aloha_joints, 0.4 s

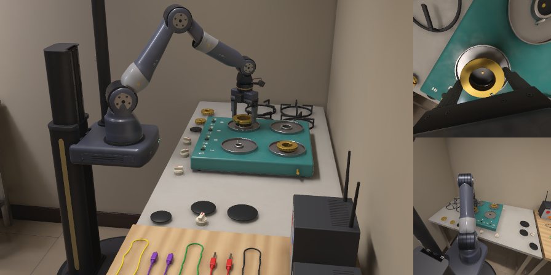R joints -24 43 78 0 59 -33, 518 204 943, 0 0 -100, 83 -56 0, 94. Torso joints 522. Base. Camera 650 -1717 1650, -14 91 -38, 99 15 0
[-0.417, 0.751, 1.355, 0.005, 1.035, -0.568, 0.85, 0.522, 0.000, 0.000, 0.000]

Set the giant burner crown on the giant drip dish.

[-0.415, 0.781, 1.366, 0.005, 0.995, -0.569, 0.72, 0.522, 0.000, 0.000, 0.000]
